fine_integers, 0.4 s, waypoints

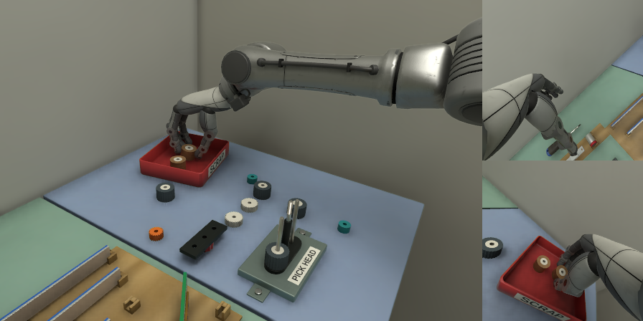R 820 -359 878, 15 6 -99, 92 37 16, 25, tips 15 30 134, 25 71 135, 6 71 135, -11 66 131. L 649 183 1101, 0 0 -100, -100 0 0, 104, tips 9 10 133, 25 -112 135, 6 -113 135, -11 -113 131. Base. Camera 302 77 1220, 58 -67 -48, -74 -67 5
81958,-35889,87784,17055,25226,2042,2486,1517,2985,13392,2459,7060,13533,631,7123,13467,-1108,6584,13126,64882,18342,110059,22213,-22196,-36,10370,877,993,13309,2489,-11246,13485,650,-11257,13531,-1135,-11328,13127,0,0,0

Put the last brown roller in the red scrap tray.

81923,-35869,87691,17056,25226,2042,2685,1507,2822,13390,2467,7174,13533,632,7232,13473,-1108,6684,13126,64889,18348,110055,22213,-22196,-43,10370,877,993,13309,2491,-11246,13485,652,-11258,13531,-1135,-11328,13127,6,-2,0
